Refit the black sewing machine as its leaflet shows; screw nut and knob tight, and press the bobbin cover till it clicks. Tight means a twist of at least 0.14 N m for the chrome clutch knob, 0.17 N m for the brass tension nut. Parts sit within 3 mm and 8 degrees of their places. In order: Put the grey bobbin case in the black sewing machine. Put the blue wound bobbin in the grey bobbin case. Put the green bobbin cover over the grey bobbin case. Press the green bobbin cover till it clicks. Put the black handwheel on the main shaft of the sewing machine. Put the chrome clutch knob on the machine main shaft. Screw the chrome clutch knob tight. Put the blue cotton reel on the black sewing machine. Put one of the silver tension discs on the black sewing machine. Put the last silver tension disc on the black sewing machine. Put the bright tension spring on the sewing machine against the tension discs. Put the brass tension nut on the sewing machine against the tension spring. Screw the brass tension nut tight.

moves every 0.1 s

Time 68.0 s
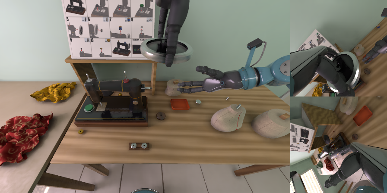C546 R538553321402482496482591538096t515488623i523601626m506606625e633546254 L515525317500600505494505400096t516523617i521389621m504390624e441495288 E500546

R494499497496496519500
R494499497496496518500
R494498497496496518500
R493497497496496518500e494523504
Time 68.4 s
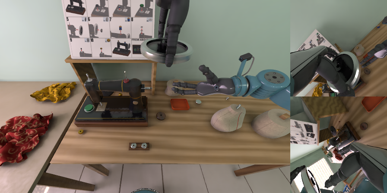C546 R536551319410456493456584531096t515488623i523601626m506606625e632552255 L515525317500600505494505400096t516523617i521389621m504390624e441495288 E500546

R494497497496496519500e492529504
R494496496496495519500e489536502
R494495496496495518500e485542501
R494495497496496518500e481544500
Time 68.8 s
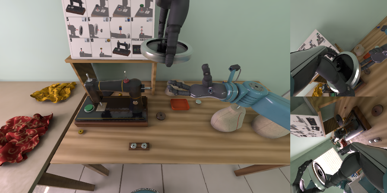C546 R533548318426434491434571523096t515488623i523601626m506606625e627566256 L515525317500600505494505400096t516523617i521389621m504390624e441495288 E500546

R495495497495496519500e478544499
R495495497495496519500e475543498
R495495497496496519500e473541498
R494494497496496518500e470538498
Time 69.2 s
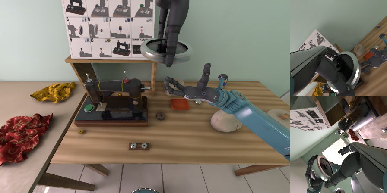C546 R532546317444418492418555515096t515488623i523601626m506606625e617584255 L515526317500600505494505400096t516523617i521389621m504390624e441495288 E500546

R494494497496496518500e467536497
R493494497496496518500e465534496
R493494497496496519500e463532495
R493493496496496519500e460530494
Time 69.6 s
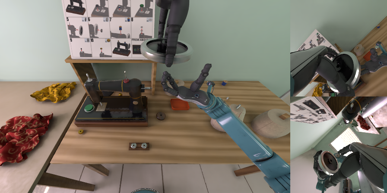C546 R531543316471404495404529506096t515488623i523601626m506606625e603598254 L515526317500600505494505400096t516523617i521389621m504390624e441495288 E500546

R494493496496496519500e456528492
R494493496496496517500e455525492
R496496498497497511500e470515494
Re488506498
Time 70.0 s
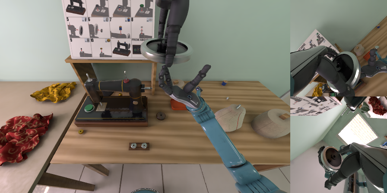C546 R529540315494400499400506500096t515488623i523601626m506606625e587608251 L515526317500600505494505400096t516523617i521389621m504390624e441495288 E500546

hold
hold
hold
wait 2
R499500499
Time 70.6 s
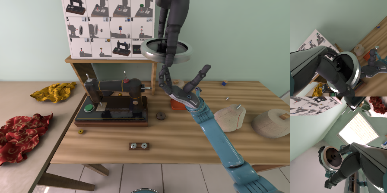C546 R529540315494400500400506500096t515488623i523601626m506606625e586608251 L515525317500600505494505400096t516523617i521389621m504390624e441495288 E500546

hold
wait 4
Lt497486504i498529506m503515502
hold
Rt500498500i500506498
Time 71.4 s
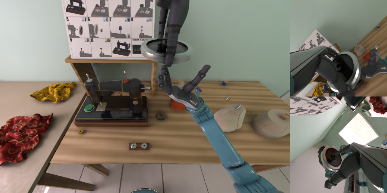C546 R529540315494400500400506500096t515488623i523601626m506606625e586608251 L515525317500600505494505400096t516523617i522389621m505390624e441495288 E500546

Rt501492497i500514494m500505497
Rt499485492i499520489m499513492
Rt500481488i498522485m498518488
Rt502484487i498518485m498518487
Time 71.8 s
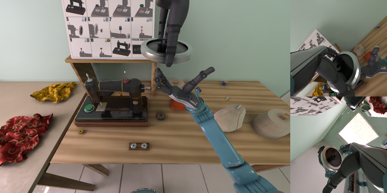C546 R529540315494400500400506500096t515471614i522623615m505621616e586608251 L515525317500600505494505400096t516523617i522389621m505390624e441495288 E500546

Rt503490491m499511491
Rt501495495m500506495
Rt498498497m500503497
Rt498500499m500500501
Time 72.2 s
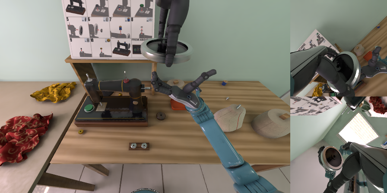C546 R529540315494400500400506500096t516464606i521629607m504630608e586608251 L515525317500600505494505400096t516523617i522389621m505390624e441495288 E500546

Rt499504504i500495504m500495504 L507502499500502500500
L519508498500507500500
Rt500504504i500496504m500495504 L527513497500511500500
Rt500503503i500497503 L529515497500513500500
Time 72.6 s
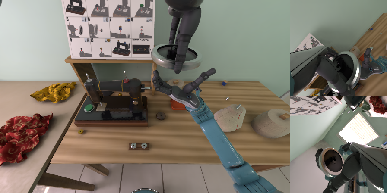C546 R529540315494400500400506500096t515468611i521625611m504624613e586608251 L523530316501600505483505402096t516523617i522389621m505390624e445497290 E500546

Rt500501500i501500500m500499500 L524515498500511500500
Rt500504502i500498501m500498501 L517515498500507500500
Rt500501500i500500501m499500500 L508515499
Rt500501501i500498502m500499501 L503516499500502499500t498486504i497528506m502516502
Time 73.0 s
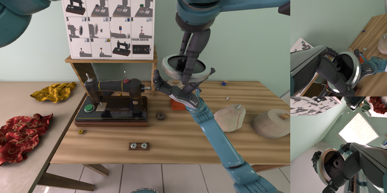C546 R529540315494400500400506500096t515471612i521624613m504623614e586608251 L529537315501600505474505404096t516523617i522389621m505390624e449501292 E500546

Rt500502501i500497502m500498501 L500511499
Rt500498499i500499500m501500500 L500504499500500500500
Rt500499500m500501500
Rt500499500
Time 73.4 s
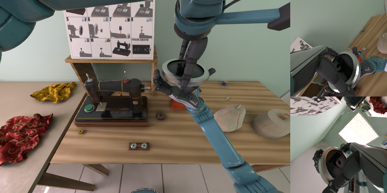C546 R529540315494400500400506500096t515470612i521622613m504623615e586608251 L529540315501600505474505404096t516523617i522389621m505390624e449502293 E500546

hold
Rt500503501i500498502m500496502
Rt500505503i500496503m500495504
Rm500495504
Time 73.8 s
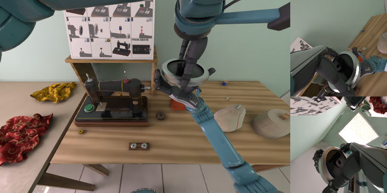C546 R529540315494400500400506500096t515470613i521621615m504620616e586608251 L529540315501600505474505404096t516523617i522389621m505390624e449502293 E500546

Rt500498499i500495504m500495504
Ri500496503m500494504
Ri500495503m500494503
Ri500499500m500494503
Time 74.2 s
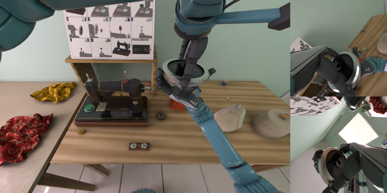C546 R529540315494400500400506500096t515469612i521616618m504614621e586608251 L529540315501600505474505404096t517523617i522389621m505390624e449502293 E500546

Rt500501501i500499501m500499500
Rt500510506i500492503m500496501
Rt501519509i499485505m500492501
Rt501523510i499482506m500489502
Ri499482505
Rt500521507i500479507m500486503
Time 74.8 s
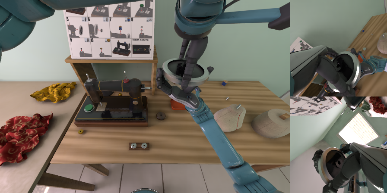C546 R529540315494400500400506500096t515477617i521614619m504612622e586608251 L529539315501600505474505404096t517523617i522389621m505390624e449502293 E500546

hold
Rt500520506i500479506
Rm500486502
hold
hold
Rt499518505i499478506
hold
hold
Lt495486504i498528506
Rt499517505m500485502
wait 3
Rt498516505i500477506
hold
hold
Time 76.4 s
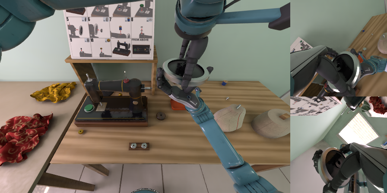C546 R529540315494400500400506500096t515478618i521613620m504611623e586608251 L529539315501600505474505404096t517523617i523389621m505390624e449502293 E500546

L499501500t498489504i498519505m501511501
Lt499497501i499505502m500503501
Rt499515504 Lt500501500i500499500m500499500
Lt500501499i500499499m500499499
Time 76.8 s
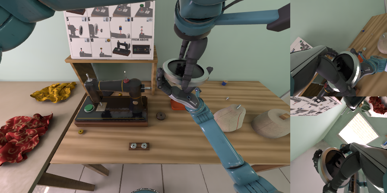C546 R529540315494400500400506500096t516478618i522613620m504611623e586608251 L529540315501600505474505404096t518524617i523386620m505388624e449502293 E500546

Lt503503498i500500499m500499498
Lt504503498i500499499m500499498
Lt498506496i499493495m500493495
Rt497514504i499476506 Lt495509491i499488490m500489491
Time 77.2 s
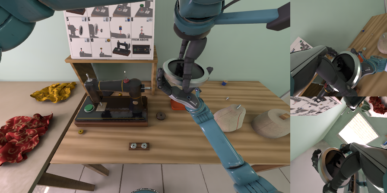C546 R529540315494400500400506500096t516478617i522613620m504611623e586608251 L529540316501600505474505404096t519530613i522382617m505384620e449502293 E500546

Lt495506493i499491492m499489491
Lt497501497i499495496
Rt498513504m501484503 Lt499497503
hold
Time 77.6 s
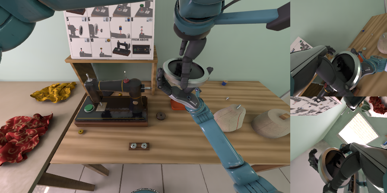C546 R529540315494400500400506500096t515478617i521613620m504611623e586608251 L529540316501600505474505404096t515533610i521375611m504375612e449502293 E500546

Li500501500
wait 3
R500499500500500499500 L500497499
R500504504500500492500e506497503 L500484500e500490494
R499510509500500485500e510494505 L498470500
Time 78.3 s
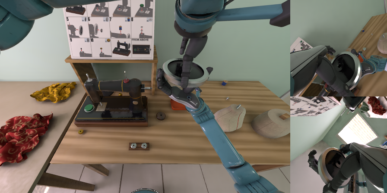C546 R529541315490401500401510500096t515478617i522613620m505611623e587608251 L529537316501600505474505404096t515532611i521376611m504375612e449501292 E500546

R499513512500500481500e511493507 L485468499
R499513512500500481500e511492508 L470475499
R498513512500500480500e517488510 L457486501
R498512512500500481500 L451494501
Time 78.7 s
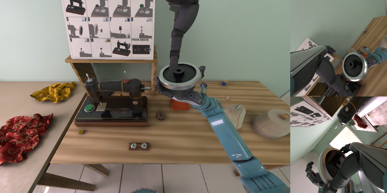C546 R527548320463407499407537500096t515478617i522613620m505611623e593604254 L518527316501600505474506404096t515532611i521376611m504375612e439497290 E500546

R499512512500501481500 L448499502
R499512512500501481500t499512504i499475506m500484502 L447501504501500500500
R499512512500500481500 L448504507504500499500
R498512512500500481500 L449508510508501498500
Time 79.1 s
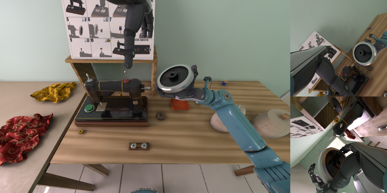C546 R526554325442419500419558501096t515478617i522613620m505611623e602597259 L499527317502600507474507404096t515532611i521376611m504375612e418502289 E500546

R498511511500500480500 L450511513511501497500
R498511511500500480500 L451514515513501496500e445527480
R498511511500500481500 L453515516513501496500e448528475
R497511511500500481500 L453515517513501496500
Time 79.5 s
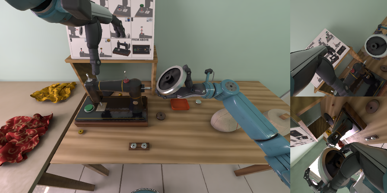C546 R525560330421438499438579500096t515478617i522613620m505611623e608588266 L478532323507597524473525407096t515532611i521376611m504375612e395513281 E500546

R497510511500501481500 L453516518513501497500
R498510510500501481500 L453516518514501496500
R498510510500500481500 L453516517514501496500
R497512511500500480500 L454516517513501496500
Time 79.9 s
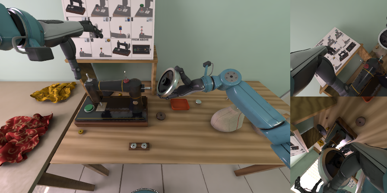C546 R523567335406465500465594500096t515478617i522613620m505611623e610579272 L457539333514589544474546415096t515532611i521376611m504375612e377528265 E500546

R496519516500500480500 L459515515511501497500
R495527520500500481500 L467512512509501497500
R494528520500500481500 L481506507506501498500
R493524516500501482500i499474506m500483502 L493502503
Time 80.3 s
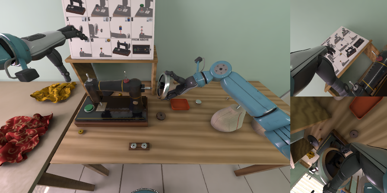C546 R521579342400493499493600500096t516478617i522613620m505611623e606573280 L443543338518581555474558423096t515532611i521376611m504375612e370536251 E500546

R490517512500501487500
R487513508500500493500
R489506504
hold
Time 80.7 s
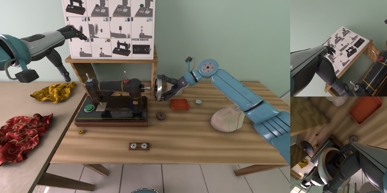C546 R517585346400506499506600500096t516478617i522613620m505611623e601572285 L443544338518581556474558423096t515532611i521376611m504375612e370536251 E500546

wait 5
R500498500
hold
hold
hold
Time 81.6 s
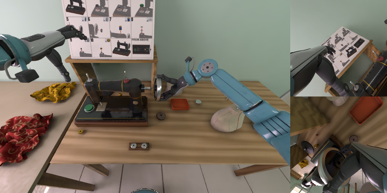C546 R517585346400505500505600500096t516478617i522613620m505611623e601572285 L443543338518581556474558423096t515532611i521376611m504375612e370536251 E500546

R497497499500500497500
R493496498500501494500
R490497498
R490498499
